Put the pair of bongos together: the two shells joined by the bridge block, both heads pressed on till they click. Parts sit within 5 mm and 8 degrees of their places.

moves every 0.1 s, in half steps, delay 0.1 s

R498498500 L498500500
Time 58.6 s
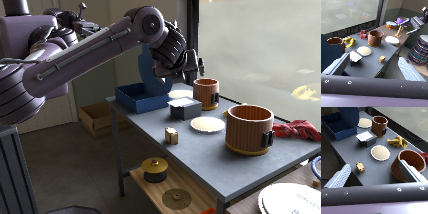C522 R517553435522554581597480487110e432538356 L438530538586531458458493409110e317552571

R498500500
Re498492500 L496500499e495494497
Re494484501 L496500499e488486491
Re494476501 Le484480488
Re492474500 Le482476488
Re494472501 Le484476488
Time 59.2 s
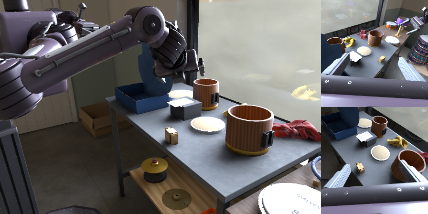C522 R518553435522554581597480487110e431535356 L438530538585531458458493409110e315549570

Re494472501 Le486476489
R496498499e494474501 L498498500e488478489
Re496480501 Le491480494
hold
hold
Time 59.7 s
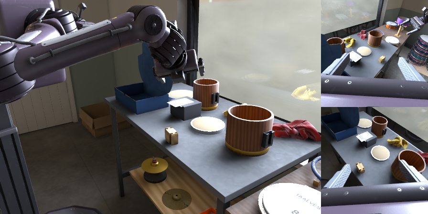C522 R517553435522554581597480487110e430528356 L438530538586531458458493409110e311543567

hold
hold
B500499498
B503495491
B506489479
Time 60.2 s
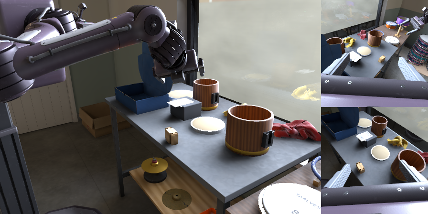C522 R517553434523554581597480486110e429527356 L439530538585531458458493410110e312542567

B510482465
B513476453
R505502495 L505498495 B515470444
B517466436
B518463430
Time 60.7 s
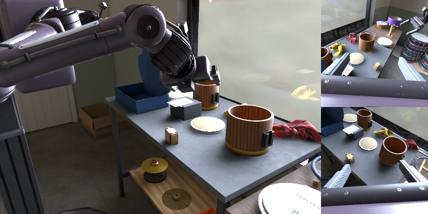C522 R526553407536554576593480470110e426527345 L465530522577531444443493418110e340542572

B518462427
B518462428
B518463430
B517465435
B515469442
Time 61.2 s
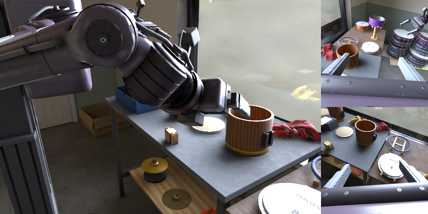C522 R529553364554554565583480448110e416527328 L499530490561531427425493435110e395542569

B512475451
B510481462
B507487475
B503494488
hold
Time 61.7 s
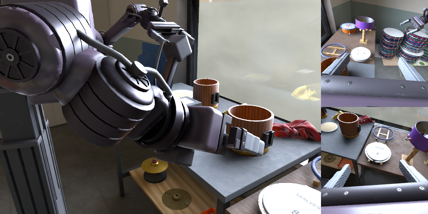C522 R525553333564554555573480434110e407527318 L517530463547531417414493449110e427542559

hold
hold
hold
hold
hold
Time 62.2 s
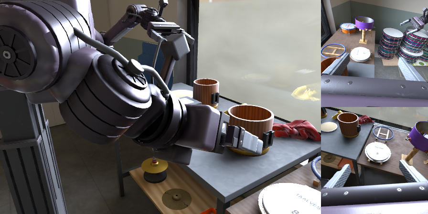C522 R524553334564554555573480434110e407527318 L517530464547531417414493449110e429542559

hold
hold
R507504522500504502460 L507512522503492503460
R520510546497510505460 L520526546509482506460
R530516566496516509460 L533542571514472509460
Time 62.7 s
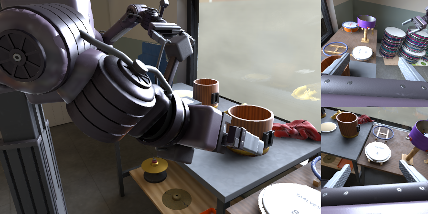C522 R525553336564554554572481433110e407528318 L518531465549532419416493447110e428542559

R536520582495518511460e533514483 L541554590518466512460
R541520590495520511460 L546560601519462515460
R541522590495522511470 L549562606521460517468
R539524589495520511500 L547564605518458519500
R539524589497520512500 L545564607518458521500
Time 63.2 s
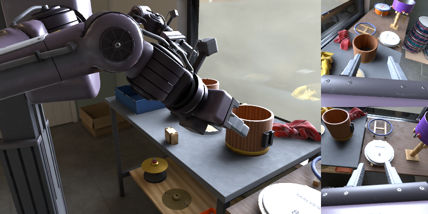C522 R537560360567564538560485421044e419529312 L531548493567553448441495419053e423535562

R539524587497522512500e641468467 L545564607515458522500
R541524590497522512500 L545562605513458524500
R541522590497520512500 L544564603511458525500
R539524589499520514500 L542564602509458525500
R538524591499522512500 L540564602506458526500
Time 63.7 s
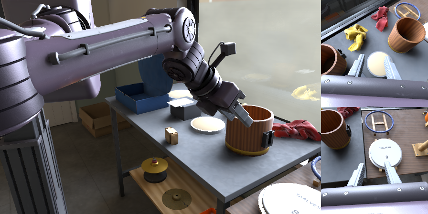C522 R549567385564573524545489411044e459518305 L545566522566573483479497402044e432539560

R538522591499522512500 L538564599506458526500e567500485
R538524591501520513500 L536562591504460526500e564484488
R538524591501520513500 L534558582501464523500e566486482
R536524591501520513500 L527548560500472516500
R536526591501520513500e589486621 L518536537499480512500
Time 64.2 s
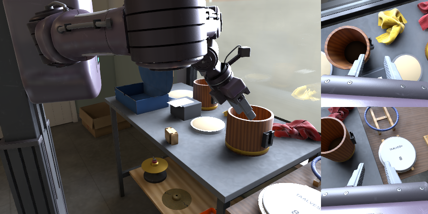C522 R561574410558581511527494404044e502508327 L556584548549587507515499401044e449538556

R536526591503522513500e571482625 L509516516501488506500
R537526589504522511500e555480626
R537526587504520511500e542496621
R537528580504518511500e528512607
R531528561504514509500
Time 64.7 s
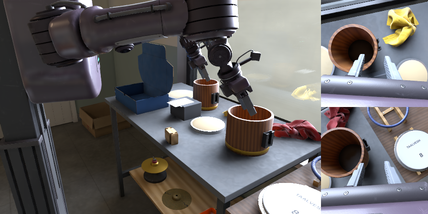C522 R573582435549587502507498400044e521505360 L557587551544589511523500403044e454538554

R522524538503510507500
R510512517
R501502502
hold
L497498497
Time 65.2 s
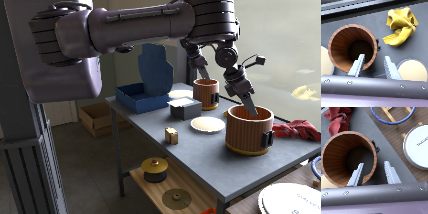C522 R577587442546589500501500400044e523508374 L558587551544589510523500403044e455538554

hold
hold
hold
R497498495
hold
hold
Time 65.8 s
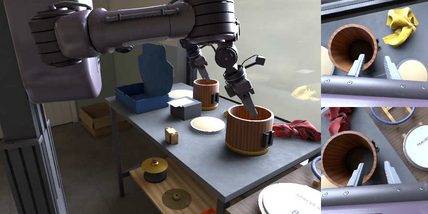C522 R577587442546589500501500400044e523508374 L557587551544589510523500403044e454538554

hold
R509516496 L509516498
R519536496 L519534498
R528552496502502500500 L527548500
R530554497502502499460 L528550502500500498460
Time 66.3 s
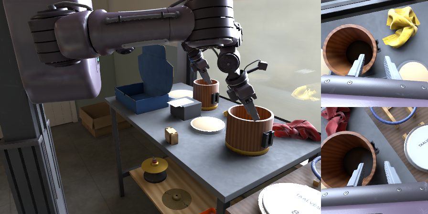C522 R580592442545589500501500400044e524510374 L561592551544589510523500403044e456540552

R523548497500500498460 L522546501500500498460
R517536498500500498460 L516536502500500500460
R509518498 L506518499
R501504496500500500470 L500502498
L497498497500500498469
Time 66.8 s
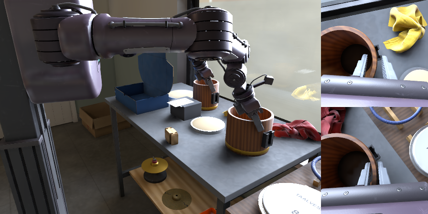C522 R586603442546589500500500400011e524516377 L566602552544589510523500403024e460543549

hold
hold
L499498496500500500500
hold
hold
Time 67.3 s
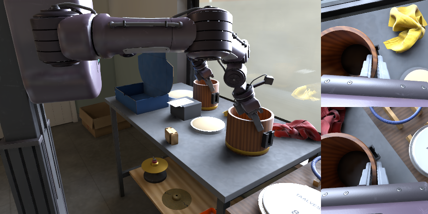C522 R586603442546589500500500400011e524516377 L566602552544589510522500402011e459543549

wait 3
R499496498
hold
hold
R499476498502496500500 L497474497500502500500
R501460496502488500500 L495448495500506500500
R506452493502474499500 L493420486500516498500
R503458486502460499500 L488404471502526499500
R502464484504454499500 L494406447502530499500e518462502
